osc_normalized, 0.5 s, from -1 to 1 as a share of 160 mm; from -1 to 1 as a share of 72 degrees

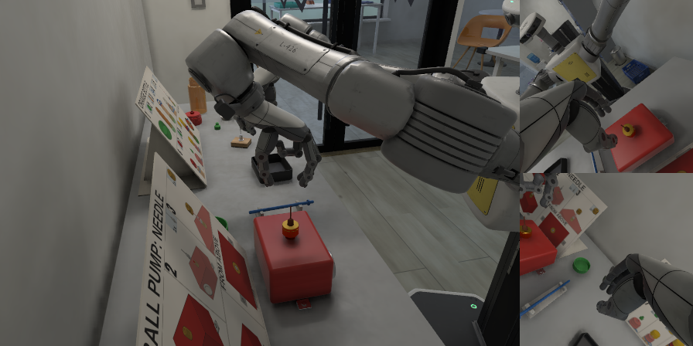R 651 9 203, 0 0 -100, 76 64 0, 22, tips 15 32 134, 25 69 136, 6 70 135, -11 44 71. L 552 274 213, 0 0 -100, 95 30 0, 44, tips 14 -21 134, 25 -80 136, 7 -81 135, -11 -44 71. Base. Camera 490 853 546, 16 -86 -48, -99 -17 -3

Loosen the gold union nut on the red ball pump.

[0.000, -0.005, 0.000, 0.000, 0.000, 0.000, 0.58, 0.000, 0.000, 0.000, 0.000, 0.000, 0.000, 0.000, 0.000, 0.000, 0.000, 0.000, 0.000, -0.052, 0.029, -0.112, 0.000, 0.002, -0.216, 0.16, 0.000, 0.000, 0.000, 0.000, 0.000, 0.000, 0.000, 0.000, 0.000, 0.000, 0.000, 0.000, 0.000, 0.000, 0.000]
